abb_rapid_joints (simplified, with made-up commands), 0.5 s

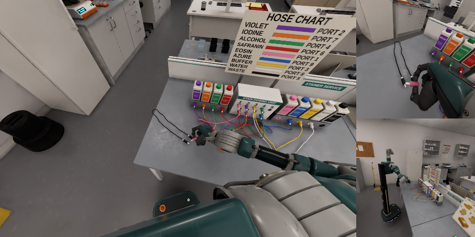R joints -18 63 -21 131 19 -45 73, 366 -181 902, 3 37 -93, 99 -13 -2, 1, tips 17 35 106, 24 57 107, 6 45 63, -10 43 56, -22 42 51. Torso joints 806. Base. Head -15 56. Camera 120 -23 1515, 54 -14 -83, -26 -97 0
MoveAbsJ [-18.4,63.3,-21.1,131.3,18.7,-45.3,72.9], v10, fine, tool0;
g_MoveTo 0.8;
Set_thumb [16.5,34.8,106.0];
Set_index [24.1,56.6,107.4];
Set_middle [6.4,44.6,62.7];
Set_ring [-10.0,43.3,55.6];
Set_little [-21.9,42.0,51.0];
Set_torso [805.7];
Set_base [0.0,0.0,0.0];
Set_head [-15.0,56.1];

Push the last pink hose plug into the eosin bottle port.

MoveAbsJ [-30.8,58.5,-3.0,137.2,9.2,-69.9,94.0], v200, fine, tool0;
g_MoveTo 0.4;
Set_thumb [19.8,51.2,96.9];
Set_index [21.7,41.7,98.3];
Set_ring [-10.2,43.5,55.4];
Set_little [-21.5,41.9,51.0];
Set_base [0.2,-0.1,0.0];
